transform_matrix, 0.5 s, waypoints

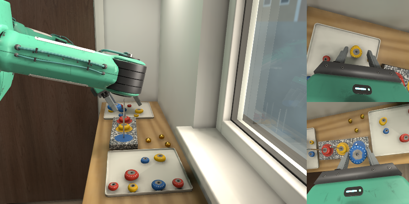R 499 72 178, 48 -8 -87, -18 -98 -1, 54. L 711 420 73, 50 -9 -86, -16 -99 0, 61. Base. Camera 304 -922 516, 33 89 -30, 94 -34 2
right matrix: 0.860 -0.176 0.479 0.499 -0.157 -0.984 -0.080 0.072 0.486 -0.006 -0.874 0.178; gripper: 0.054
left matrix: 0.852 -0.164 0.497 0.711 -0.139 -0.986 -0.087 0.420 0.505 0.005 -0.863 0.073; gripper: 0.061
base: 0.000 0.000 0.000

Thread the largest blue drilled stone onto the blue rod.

right matrix: 0.856 -0.176 0.486 0.534 -0.156 -0.984 -0.081 0.067 0.492 -0.007 -0.870 0.170; gripper: 0.044
left matrix: 0.852 -0.164 0.497 0.712 -0.139 -0.986 -0.087 0.422 0.505 0.005 -0.863 0.054
